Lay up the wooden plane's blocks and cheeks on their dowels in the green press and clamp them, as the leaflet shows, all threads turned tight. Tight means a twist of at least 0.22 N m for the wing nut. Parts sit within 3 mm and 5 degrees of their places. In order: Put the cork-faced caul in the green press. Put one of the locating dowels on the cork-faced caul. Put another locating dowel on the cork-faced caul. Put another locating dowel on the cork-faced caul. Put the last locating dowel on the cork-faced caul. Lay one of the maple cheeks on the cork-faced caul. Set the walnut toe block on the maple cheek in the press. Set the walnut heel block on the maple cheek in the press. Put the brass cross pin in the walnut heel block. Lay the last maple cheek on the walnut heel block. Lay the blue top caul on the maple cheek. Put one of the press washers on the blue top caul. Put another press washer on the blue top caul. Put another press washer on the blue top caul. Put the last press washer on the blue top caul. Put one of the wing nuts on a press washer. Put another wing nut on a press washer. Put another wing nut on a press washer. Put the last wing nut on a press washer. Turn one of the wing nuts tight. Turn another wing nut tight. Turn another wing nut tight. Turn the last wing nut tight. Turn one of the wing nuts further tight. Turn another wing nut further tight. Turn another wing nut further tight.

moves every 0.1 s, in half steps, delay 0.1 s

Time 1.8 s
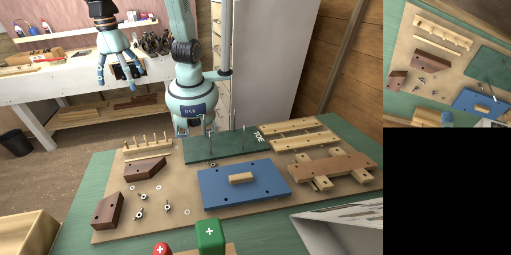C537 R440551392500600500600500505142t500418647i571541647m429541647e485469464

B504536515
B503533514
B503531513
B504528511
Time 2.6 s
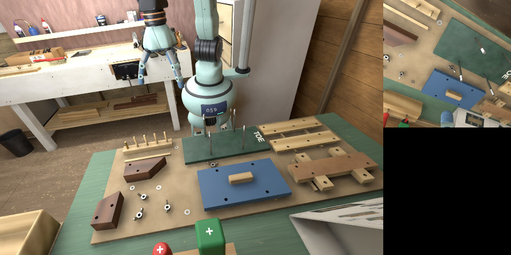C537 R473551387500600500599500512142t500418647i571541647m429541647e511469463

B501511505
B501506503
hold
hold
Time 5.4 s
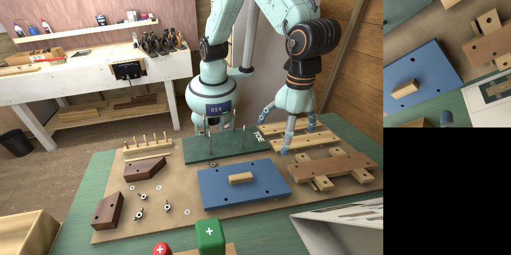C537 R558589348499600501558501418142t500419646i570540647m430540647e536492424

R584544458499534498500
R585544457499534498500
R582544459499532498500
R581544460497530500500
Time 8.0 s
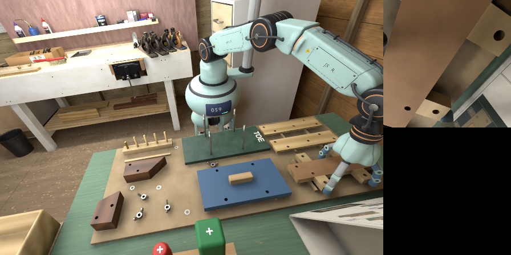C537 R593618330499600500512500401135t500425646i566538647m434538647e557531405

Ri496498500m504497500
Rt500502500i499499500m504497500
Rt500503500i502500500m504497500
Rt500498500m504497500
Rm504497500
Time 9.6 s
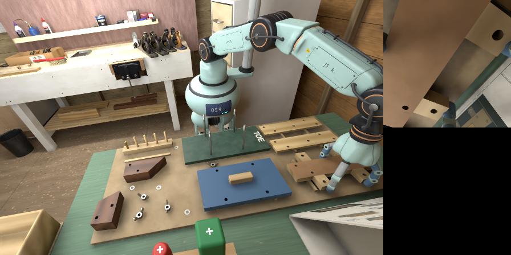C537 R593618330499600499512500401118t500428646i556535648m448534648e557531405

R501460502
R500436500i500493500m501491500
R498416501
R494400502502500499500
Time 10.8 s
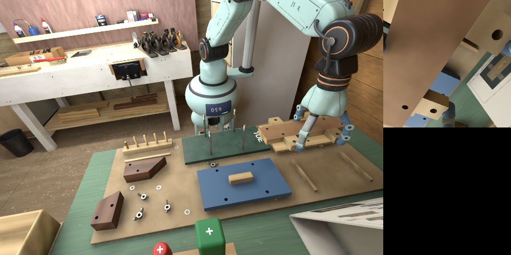C537 R565586344501600499512499401118t500427646i557534648m447533648e537492424

R402492551
R401490552501500502500
R401490552
R401492552
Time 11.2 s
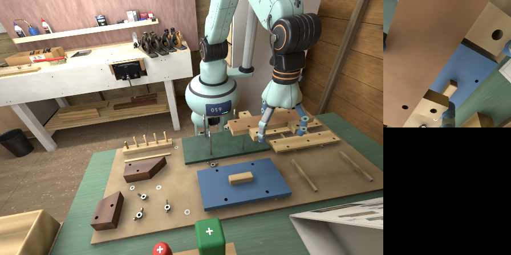C537 R543585355501600499512499401118t500427646i557534648m447533648e527482434

R402492551
R407494547
R415498543
R441510531
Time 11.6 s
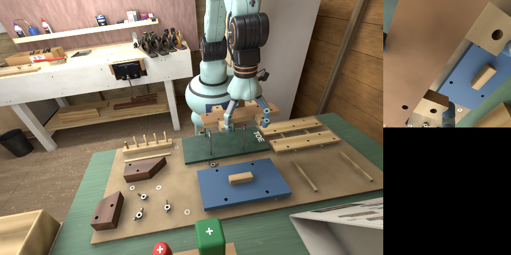C537 R522584366501600499512499401118t500427646i557534648m447533648e520477442

R464520518
R485516507
hold
hold
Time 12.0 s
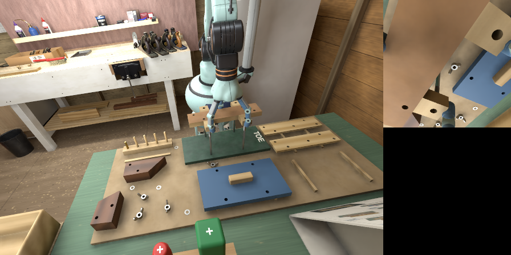C537 R515587369500600499512499401118t500427646i557534648m447533648e519477443

hold
R499502498501498502500
R499506496
R499508496
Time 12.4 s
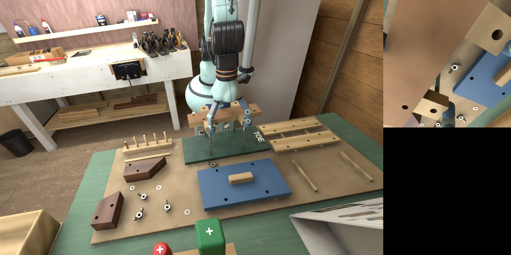C537 R515587369499600500513500401118t500427646i557534648m447533648e519477442

R499510498
R498510501
R500508500
hold
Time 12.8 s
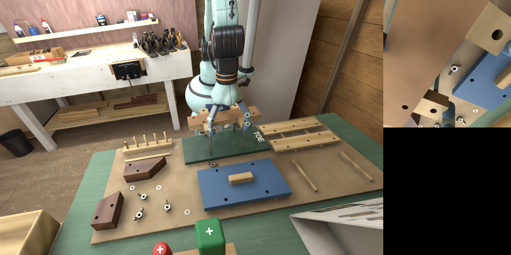C537 R515590369499600500513500401118t500427646i557534648m447533648e519478440

R500500500
hold
hold
R500516500
R500534500
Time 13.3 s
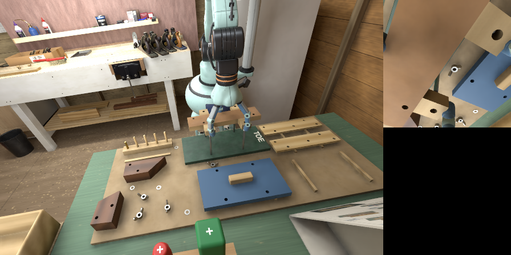C537 R515590369499600499513500401118t500427646i557534648m447533648e519478440

R501544502
R501544502
R500544500
R500544500
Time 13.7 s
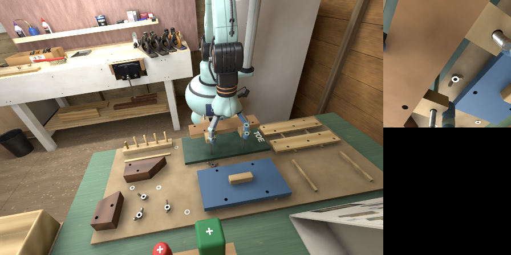C537 R515601369499600500513500401118t500427646i557534648m447533648e519482434

R500544500
R500544500
R500544500
R500540500
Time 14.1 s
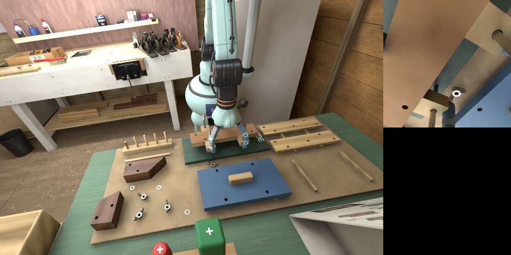C537 R515611369499600500513500401118t500427646i557534648m447533648e519486429

R500530500
R500518500
R500508500
hold
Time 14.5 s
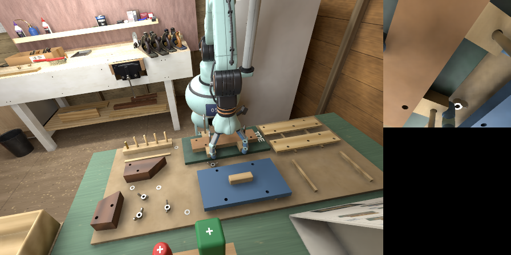C537 R515616369499600500513500401118t500427646i557534648m447533648e519488426

hold
R498500501t500509502i500496500m501495500
Rt500503501i500498500m500498500
Rt500499500i501500500m499500500
Rt500497500i503502500m497501500
Rt500496499i505503500m495502500
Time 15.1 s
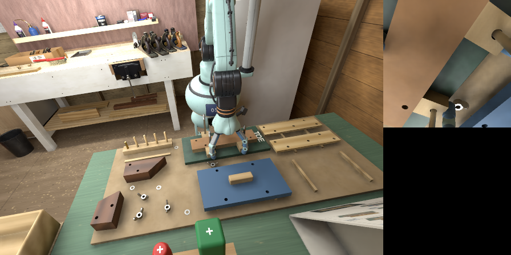C537 R515617369499600500513500401120t500425646i557535648m447534647e519488426

Rt500493500i512506500m486506500
Rt500497500i509504499m486505499
Rt500500501i504501499m491503499
hold
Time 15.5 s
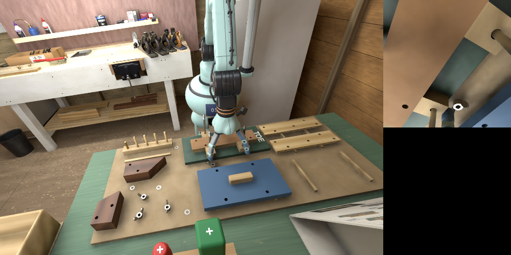C537 R515616369499600500513500401141t500421646i567539648m433539647e519488426

Ri500499499
Rt500501500
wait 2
R500476500
R500450500
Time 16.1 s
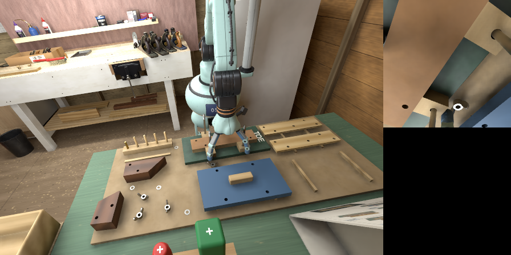C537 R515616369499600500513500401140t500422646i567539647m432539647e519488426

R501434502
R500428500
R502424499
R500424500
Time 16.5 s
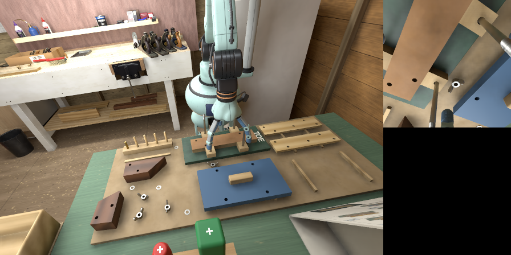C537 R515599369499600499513500401140t500422646i567539647m432539647e519481436

R500422500
R497426500t500506500i495497500m505497500
R485446504t500512500i490494500m510494500
R473468508t500512500i490494500m510494500
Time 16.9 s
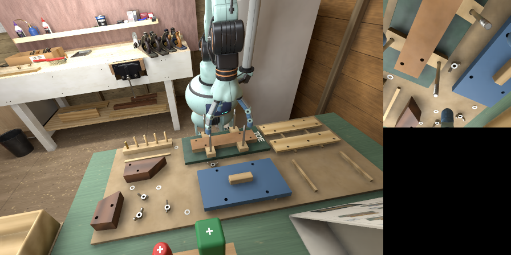C537 R514584369499600499513500401128t500428647i562536647m437537647e519476444

R465488510500502500500t500508500i491495500m509494500
R460504511t500505500i490495500m509494500
R457508513t500504500i490494500m510494500
R457508513500502500500t500505500i490494500m510495500
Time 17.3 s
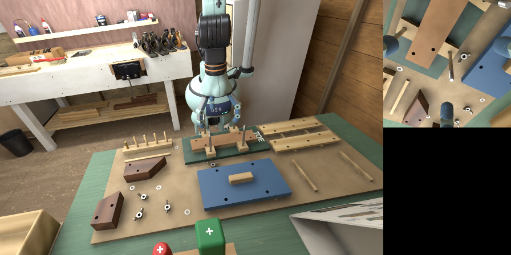C537 R506583372500600499512499401103t500437647i550529647m449529647e516475445

R457510513t500507500i490494500m510495500
R457510513501502502500t500508500i490494500m510494500
R459508512t500509500i490494500m510494500
R459508512500502500500t500509500i490494500m510494500
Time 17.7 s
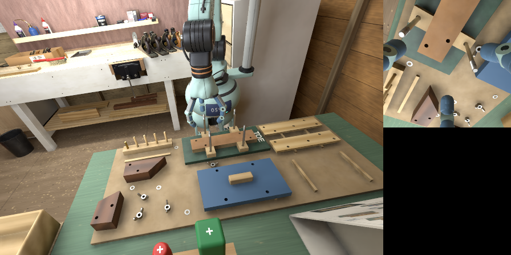C537 R496585374499600500511500401080t500446647i539522647m461523647e514475446

R457510513t500508500i489494500m511494500
R457510513500502500500t500511500i489494500m511494500
R459510512t500512500i489494500m511493500
R457510513501502502500t500512500i489493500m511493500
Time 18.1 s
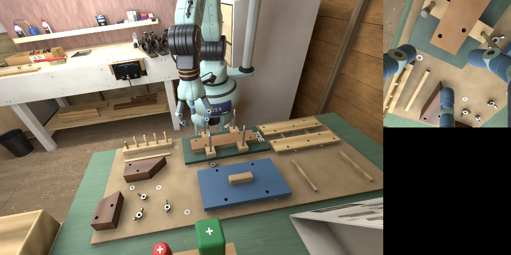C537 R487587377500600500509500400052t500459647i526515647m473516647e511476445

R457508513t500512500i490494500m510494500
R459508512500502500500t500512500i495497499m506497499
R459508512500504500500t500512500i496498499m504498499
R456508512t500504500i497499499m503499499
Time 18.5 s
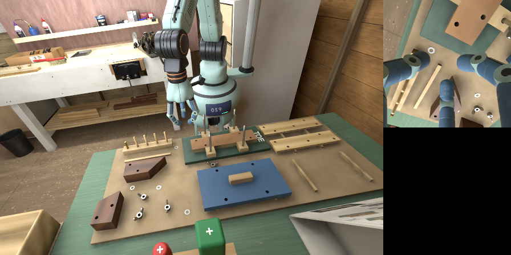C537 R477589380500600500507500400029t500474647i518510646m482510647e507476444

R459510512t500502499i493496498m507496498
R459510512500502500500t500505500i499500500m501499500
R457508513t500504499i498499499m502499499
R459510512t500507498i495497498m505497498
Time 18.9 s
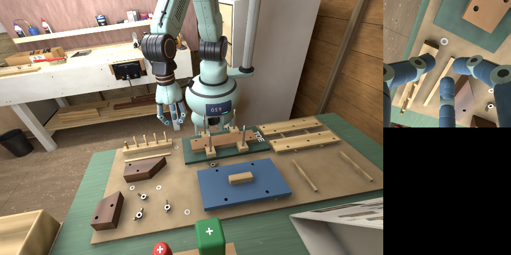C537 R468591383500600500506500400020t500479646i514509646m485508646e503478443

R459514512498502501500t500501500i501500500m500500501
R463518511t500503499i498498499m503498499
R472520509501502502500t500499502i505503502m495503502
R481520505t500500501i504502502m496502501
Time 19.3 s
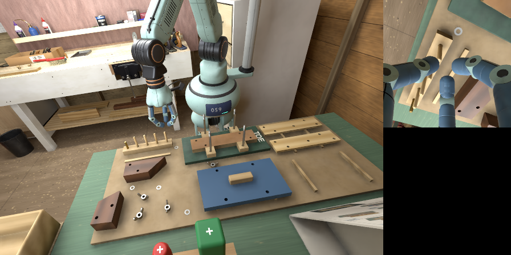C537 R461594385500600499505499400015t500482645i513507645m488507645e500479442

R487520503t500499501
R491522502
R495524504
R498522501
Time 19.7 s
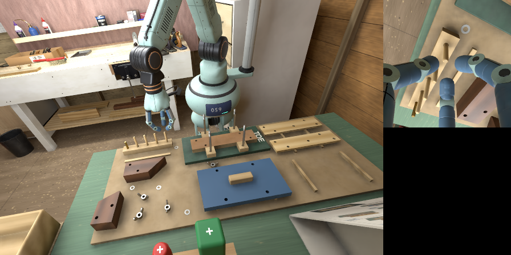C537 R458600386500600500505500400021t500481647i516509647m484509646e497481439

R500512500
R500504500
hold
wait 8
R500512500
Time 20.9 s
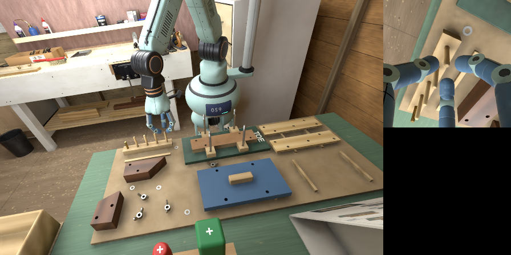C537 R458601385500600500505500400021t500481647i516509647m484509646e497482439

R497526500
R497530500
R500526500
R501516502
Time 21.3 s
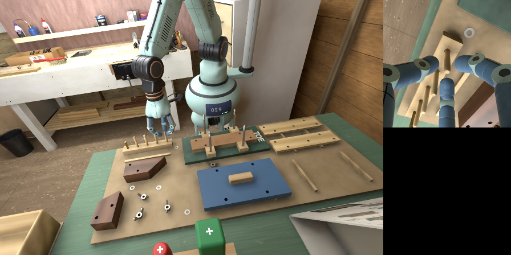C537 R458606385500600500505500400021t500481647i516509647m484509646e495484436

R500506500
hold
Rt500505500i495498500m504498500
hold
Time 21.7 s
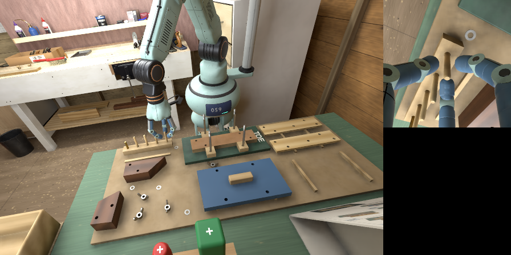C537 R458608385500600500505500400021t500481647i516509647m484509646e495484436

Rt500505500i495497500m504498500
Rt500505500i495497500m504498500
Rt500505500i495497500m504498500
Rt500505500i495497500m504497500
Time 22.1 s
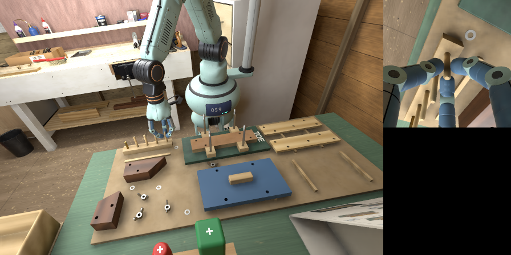C537 R458608385500600500505500400007t500489647i510506647m489507647e495484436

Rt500505500i495497499m504497500
Rt500502499i496498498m503498498
Rt500505497i493496495m507496495
Rt500508495i489493492m511494493
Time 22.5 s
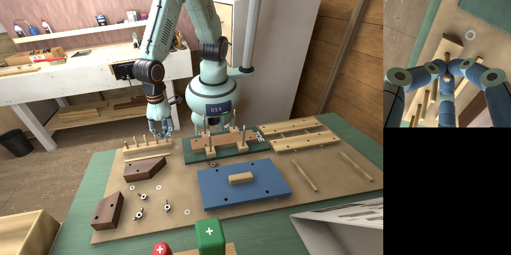C537 R458607385500600500505500400004t500490647i508505647m490506647e495484436

Ri489493492m511494493
hold
Ri489494494
hold
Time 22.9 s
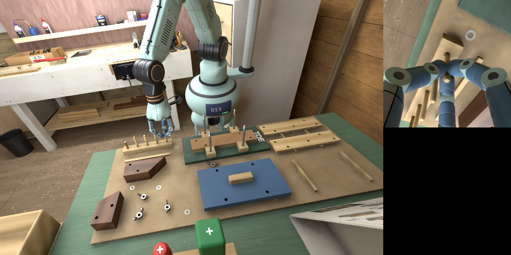C537 R458608385500600500505500400003t500491646i508504646m491505646e495484436

hold
R500482500
R500464500
R500450500
R503444500
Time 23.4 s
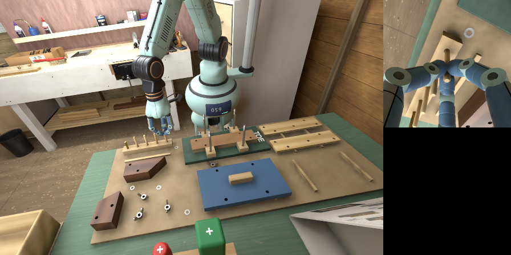C537 R458602385500600500505500400003t500491646i508504647m491505646e497482439

R516432498500502500500
R536426495
R568448493500504500500
R597480491502506499500
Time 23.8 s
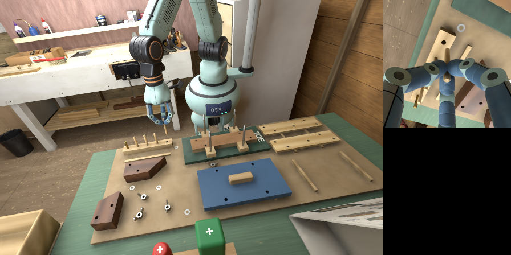C537 R463588385499600499503499400003t500491646i508504647m491505646e504476446

R610496488502506499500
R609498487499506498500
R608498489499506498500
R608498489500508497500
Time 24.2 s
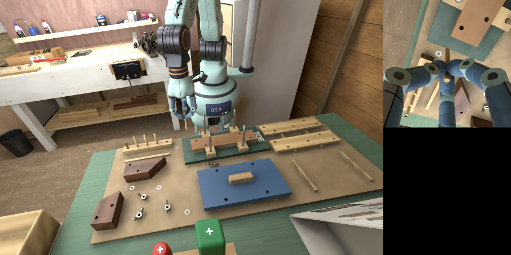C537 R487587382499600499499499400003t500491646i508504647m491505646e513473450

R609498487500508497500
R610500488500506497500
R610500488499506498500
R610498488499506498500
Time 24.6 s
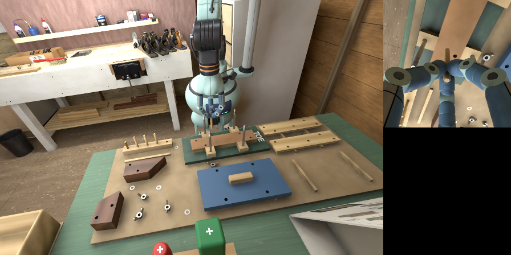C537 R507586380499600500494500400003t500491646i508504647m491505646e517473451

R610498488500506497500
R605504489502506499500
R590526488502506499500
R568548493499504498500
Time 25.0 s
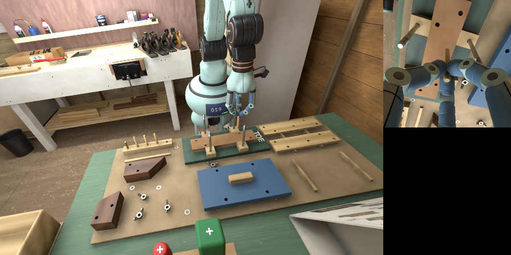C537 R533587378499600500489500401003t500491646i508504647m491505646e525475447

R538554496
R513548497
R502530499
Rt500508495i489495493
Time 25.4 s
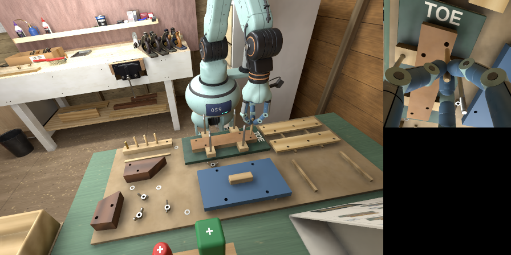C537 R540596377499600499487499401003t500491646i508504647m491505646e527477442

R498500501
hold
hold
hold
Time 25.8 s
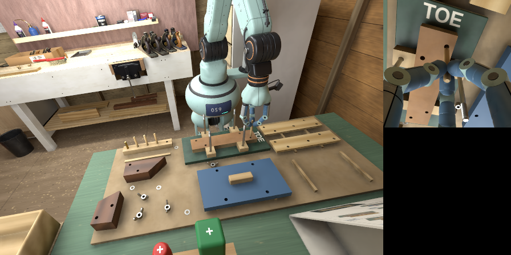C537 R540598377500600499488499401002t500491646i508504646m491505646e527478441

R500504500
R501508502
R501510502
R500510500
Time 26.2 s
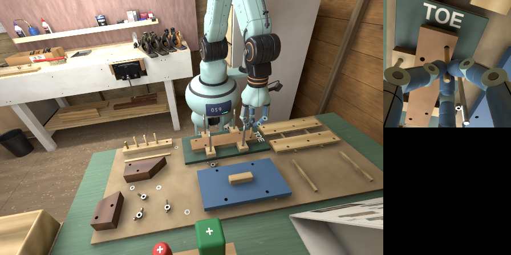C537 R540599377500600499488499401002t500491646i508504646m491505646e527478441

R500510500
R500510500
hold
hold
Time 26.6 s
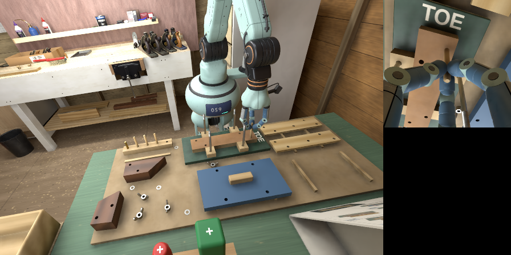C537 R540601377500600499488499401002t500491646i508504646m491505646e528479440

hold
R500506500
R500514500
R500516500
R500514500
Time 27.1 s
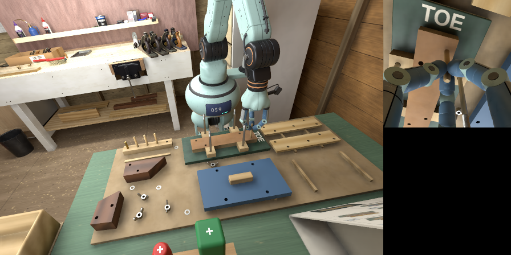C537 R540603377500600499488499401002t500491646i508504646m491505646e528480438

R501508502
hold
hold
hold
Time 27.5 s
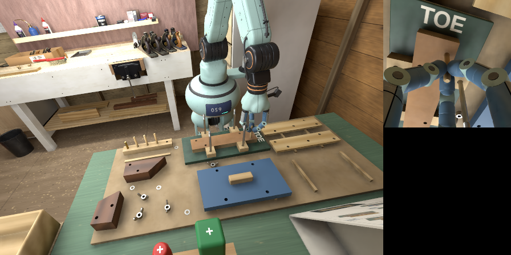C537 R541604377500600499488499401002t500491646i508504646m491505646e528480438

Rt500504498i494498497m505497497
Rt500499500i499500500m501500500
Rt500498500i502501500m498501500
Rt500496500i504502500m497502500
Rt500492500i508504500m493504500
Ri508504500
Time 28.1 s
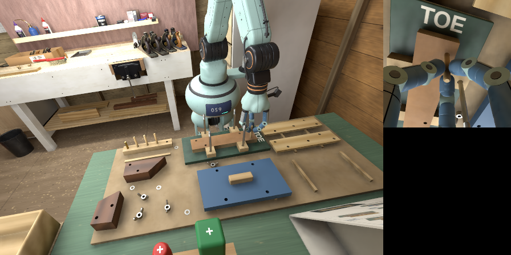C537 R541604377500600499488499401009t500488646i510506646m488507646e528480438

Ri505503500m496502500
hold
hold
hold
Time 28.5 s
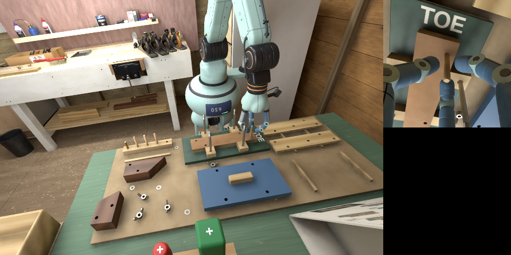C537 R541604377500600499488499401021t500482646i516509646m484509646e528480438

hold
R500478500
R499452498
R496428501
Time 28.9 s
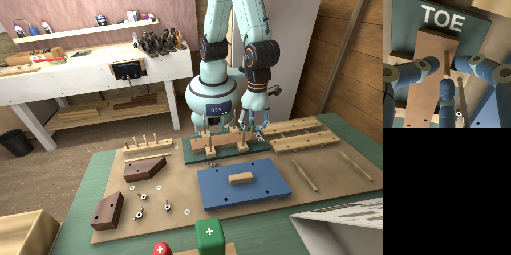C537 R541599377500600499488499401021t500482646i516509646m484509646e527478441

R487418503500504500500
R455434504500510500500
R421462506500516500500
R402484505500522500500
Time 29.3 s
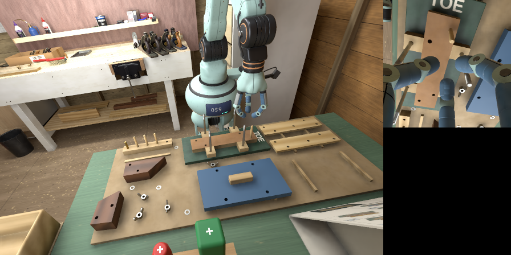C537 R531586378500600498481498402021t500482646i516509646m484509646e523473450

R397496507501524502500
R396502510501522502500
R396500510501522502500
R395500508501524502500
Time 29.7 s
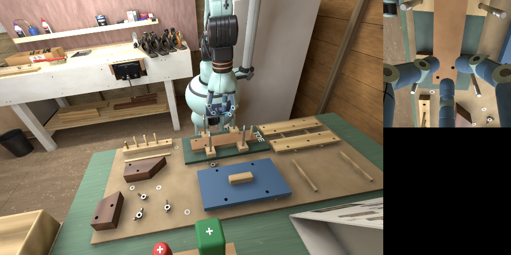C537 R508585380500600499464499407021t500482646i516509646m484509646e518473451

R395502508501524502500
R394502507501522502500
R394502507501522502500
R395502508500522503500
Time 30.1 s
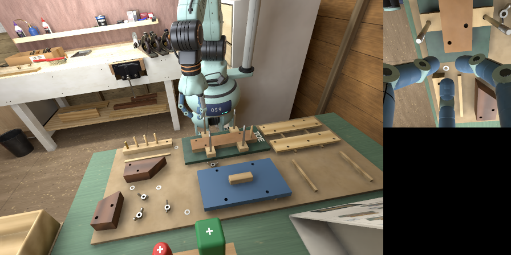C537 R485585381500600500448500414021t500482646i516509646m483509646e511474449

R398500509500522503500
R398500509500524500500
R395504508500524500500
R399512507501520502500
